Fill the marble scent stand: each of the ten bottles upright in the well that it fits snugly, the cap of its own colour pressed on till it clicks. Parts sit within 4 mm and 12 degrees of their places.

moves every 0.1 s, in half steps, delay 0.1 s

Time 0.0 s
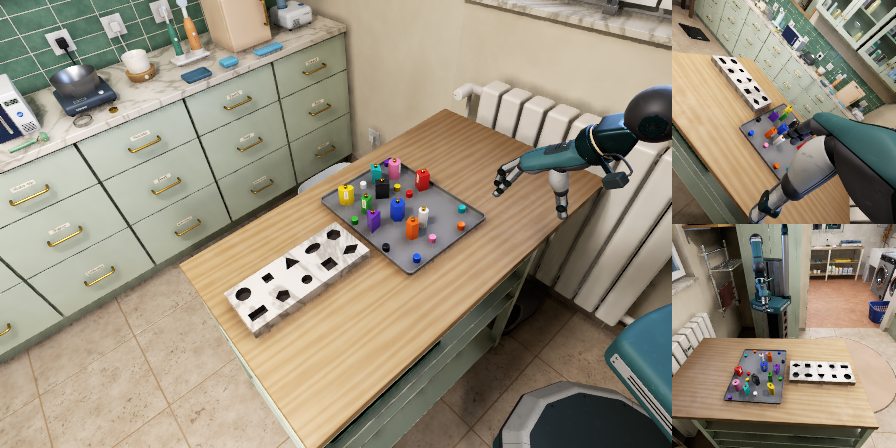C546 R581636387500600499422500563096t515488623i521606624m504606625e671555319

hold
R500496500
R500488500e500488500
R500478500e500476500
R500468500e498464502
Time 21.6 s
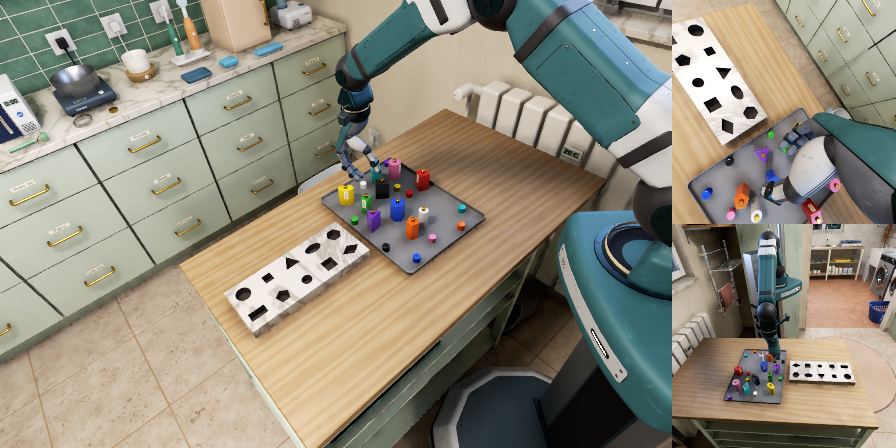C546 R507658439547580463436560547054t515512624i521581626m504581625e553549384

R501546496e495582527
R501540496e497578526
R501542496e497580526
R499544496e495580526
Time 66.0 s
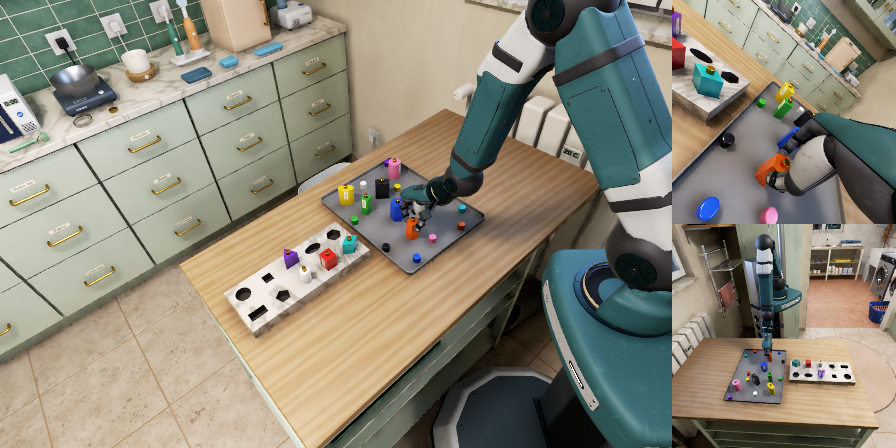C546 R535687427493600496452500588012t515526624i516564626m507544570e570550376

R485504485493528515500m500500497
R485506485493526513500
R485504485495524513500
R483504484496520511500
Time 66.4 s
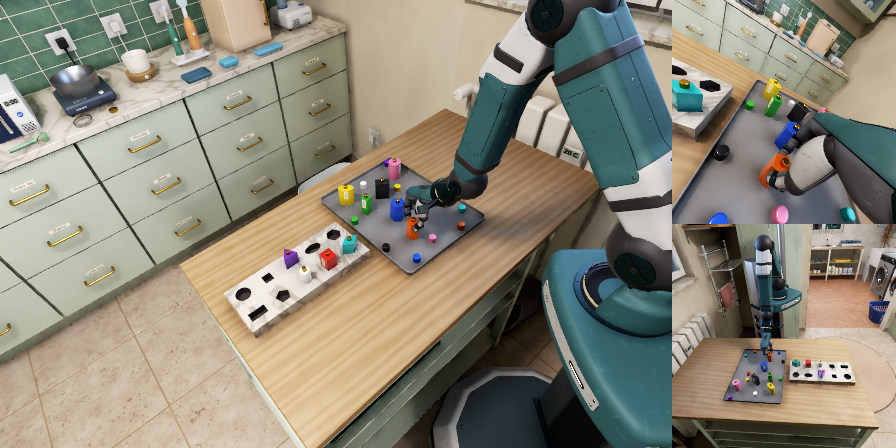C546 R535687427481598494468500595012t515527625i515565625m507544567e571551377

R481508484498514508500
R481512484
R481512484
R481508484
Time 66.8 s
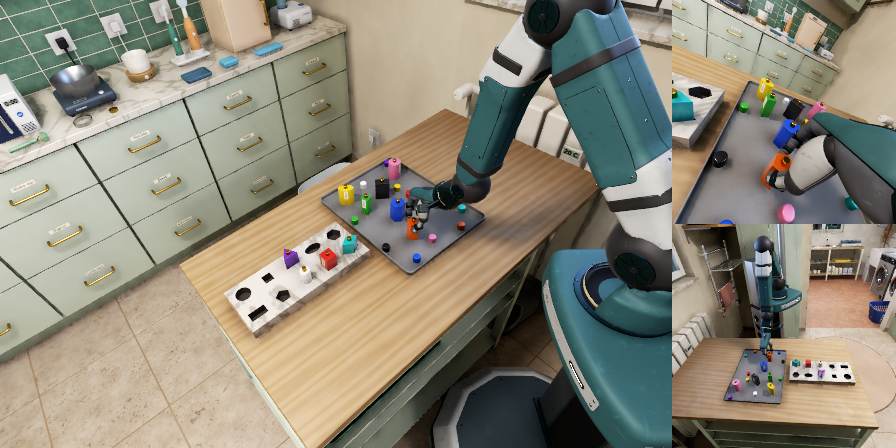C546 R535688427476597494473500596011t516527625i515564625m507544567e570552378

R479488484500500498500
R473466480500498498500
R459446471500494498500
R443436460500490498500
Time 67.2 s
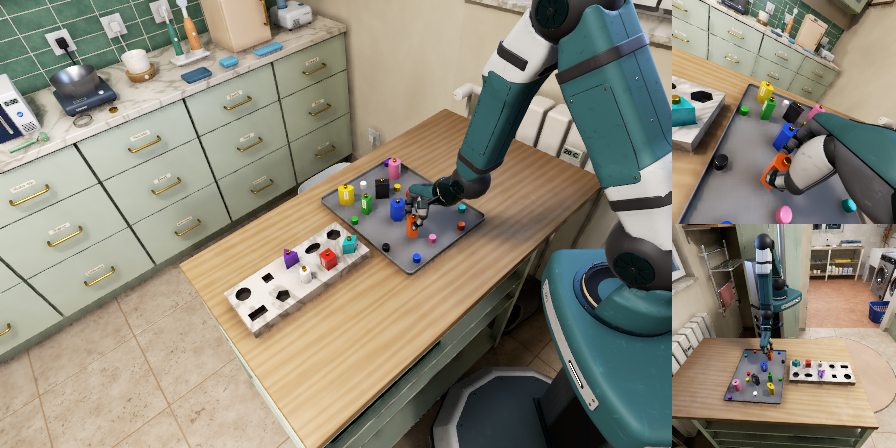C546 R533682426477597493471500596011t516527625i515564625m507544567e572547373

R415436445502484498500
R392442430502478498500
R374452416500472498500
R365462408500472498500
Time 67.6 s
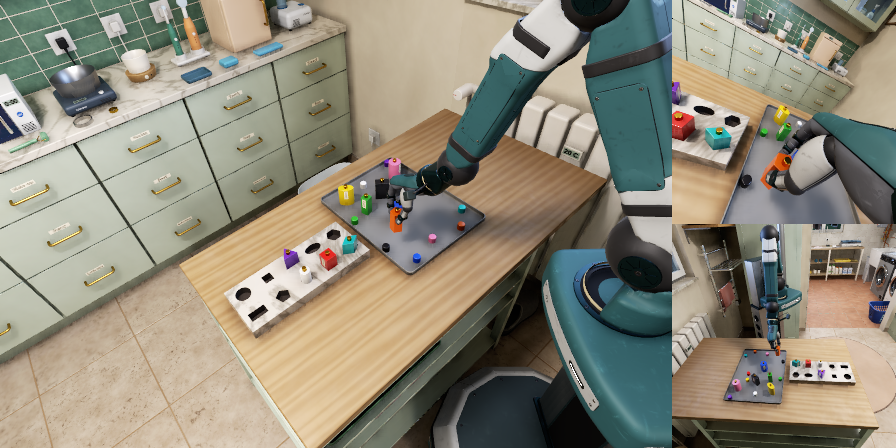C546 R518669417478597489456500590011t516527625i515564625m507544567e573541361

R362474403500472500500
R359482401502472500500
R359488397502474500500
R362492393502476500500
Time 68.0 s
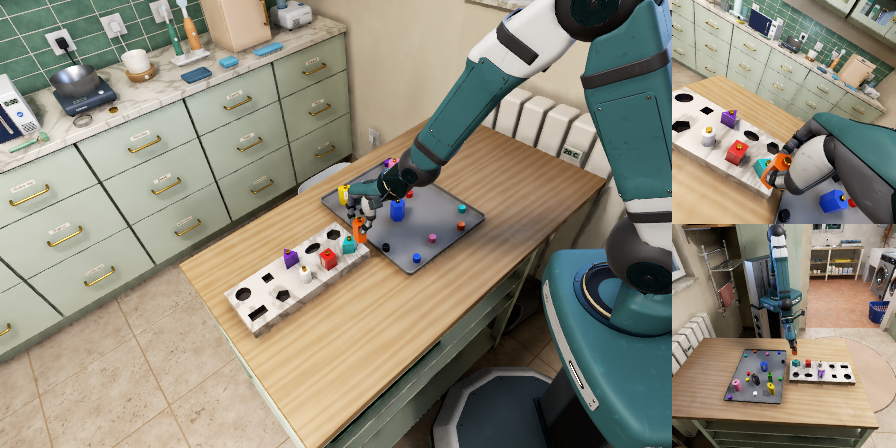C546 R495665404481597485438500579011t516527625i515564625m507544567e566542355

R362496393502476500500
R362500391502478498500
R368506392502480498500
R376514396502482500500
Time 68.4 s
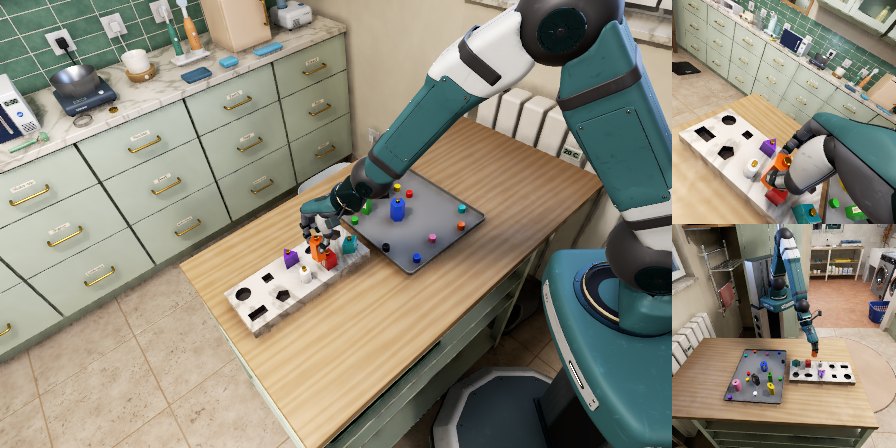C546 R471664390484597481425501567011t516527625i515564625m507544567e555547352

R394530406502486500500
R415544416502490500500
R440552433
R462552446504500501500
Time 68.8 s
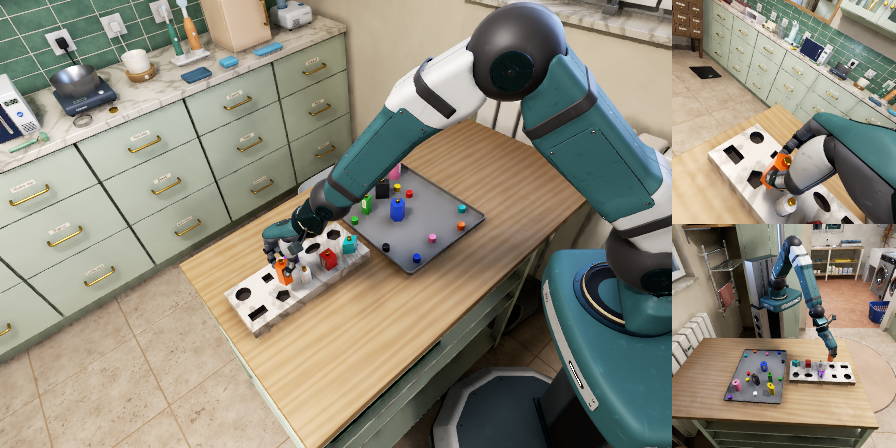C546 R456671381486597479420501560011t516527625i515564625m507544567e544555351

R478542457
R485528460504502501500
R487514463
hold
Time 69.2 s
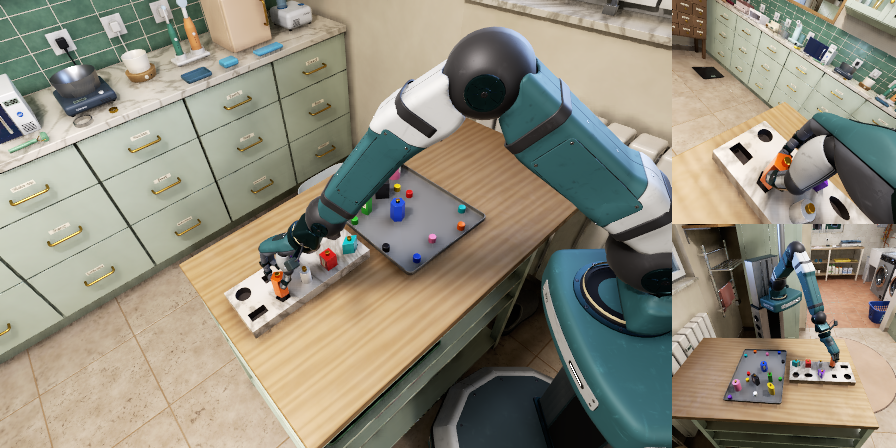C546 R455677380485597480419500559011t516527625i515564625m507544567e540559352

hold
R489502463
hold
R487508463
R487514463504502499500
R487516463
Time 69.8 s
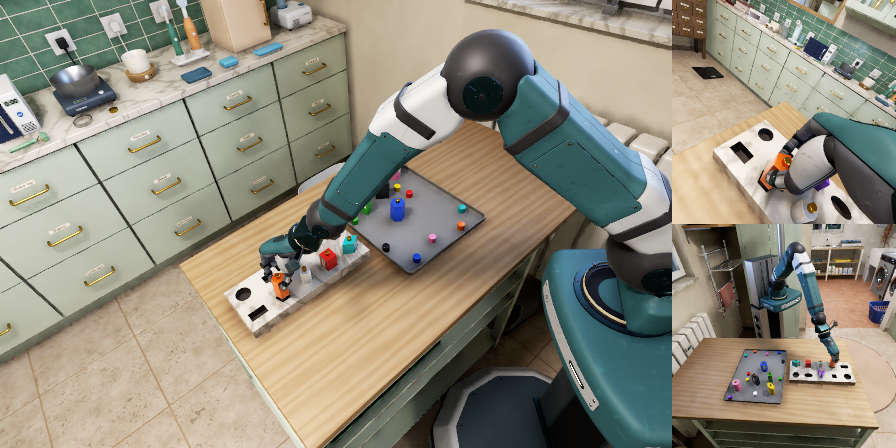C546 R454679380485597480419500559011t516527625i515564625m507544567e539560352

R487516463
R489518463
R489520463
R489522465
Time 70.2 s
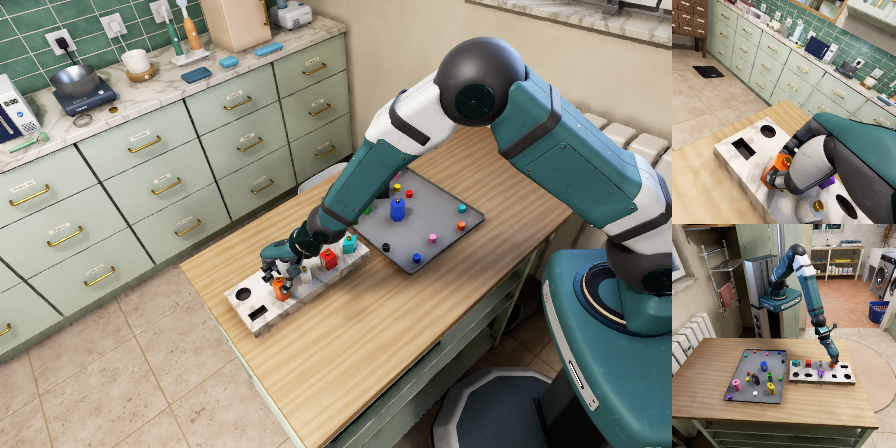C546 R455682380485597480419500559011t516527625i515564625m507544567e538562353

R489522465
R489520465
R489516463
hold
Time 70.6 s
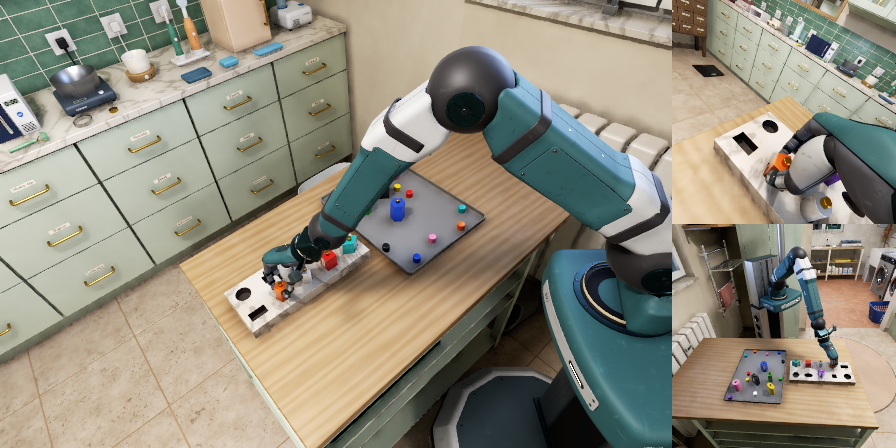C546 R454686380485597480419500559011t516527625i515564625m507544567e536565353

R489506463
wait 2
R489504465t499504499i500496499
R489502465t500501500i500499500
Rt500499500i500501500
R489498463t500497500i500503500
R489490463t500495500i500505500
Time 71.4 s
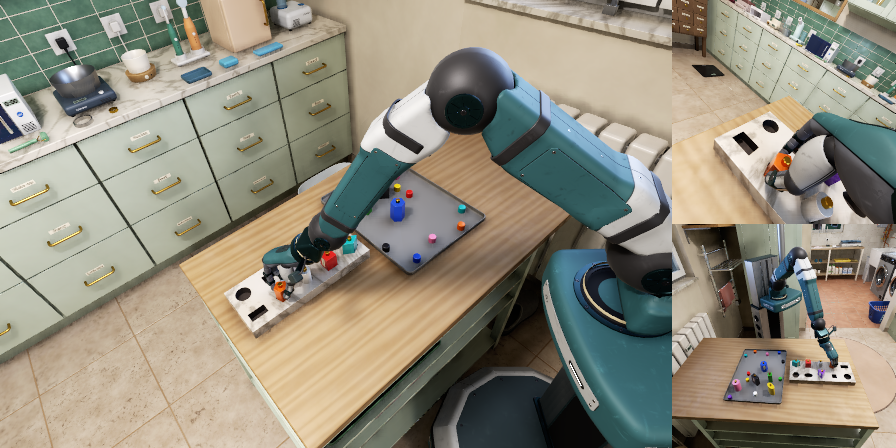C546 R454686380485597480419500559014t516526625i515566625m507544567e536564353

R489478465t500485500i500518500m500500502
R497468473504504499500t500487500i500515500m500499504
R510464482504508499500i500510500m500500506
R530470502502514500500t499497500
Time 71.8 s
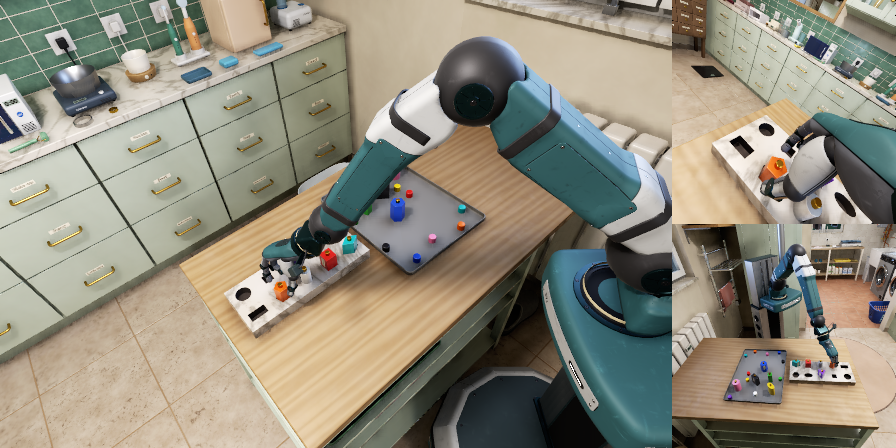C546 R457680382485597480420500560034t516512625i515581625m507543571e540560353

R551482522500520500500m500501503
R568494540500528500500
R578500550500532502500
R583502555497536504500
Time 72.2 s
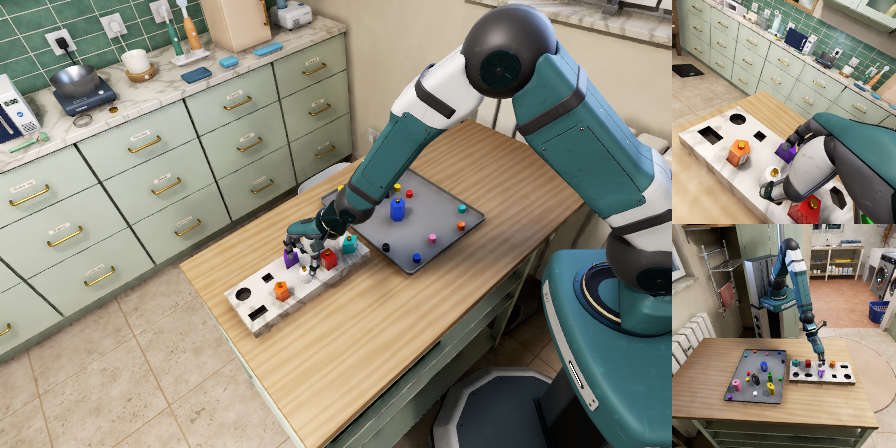C546 R472677396479596481431499573036t515511625i515582626m507544574e548554358

R583502557497538504500
R582504559497538504500
R583504563499538504500
R583504565499540504500
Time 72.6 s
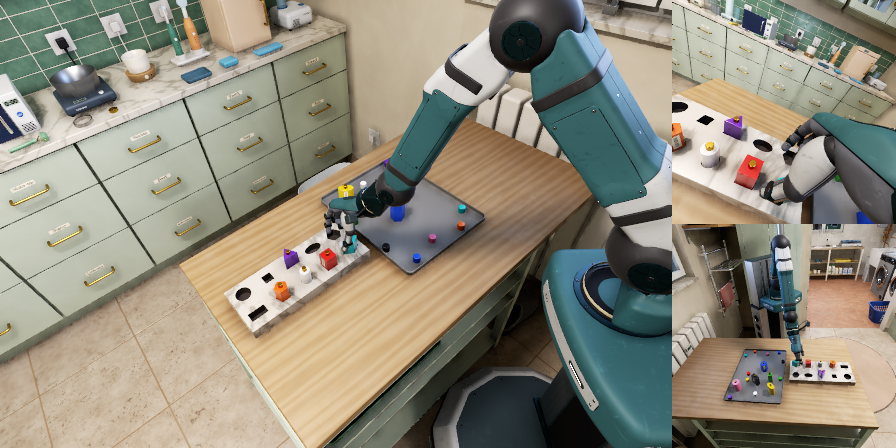C546 R493677413471594484452500588036t515511625i515582626m507544574e557551365

R583504567499540506500
R581504567499538504500
R577504564499536504500
R568504558502532502500
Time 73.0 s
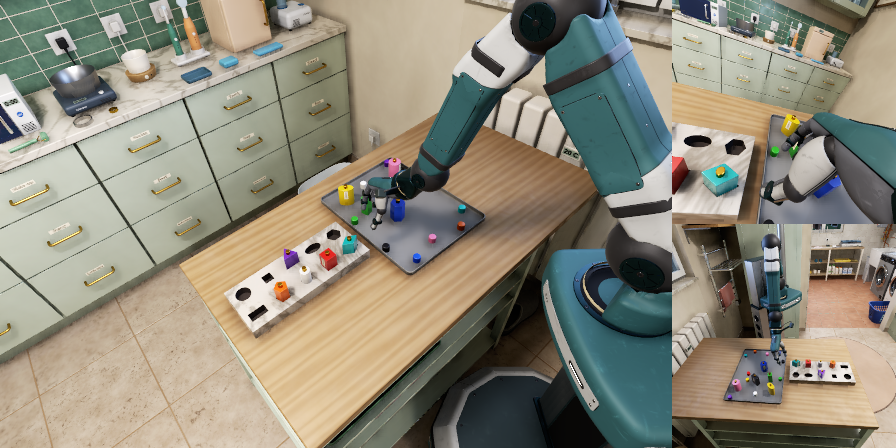C546 R515677432462592492479500598036t515511625i515582626m507544574e566550373

R557504550502528502500
R543504539502522500500
R531504529500518500500
R517504518500512498500
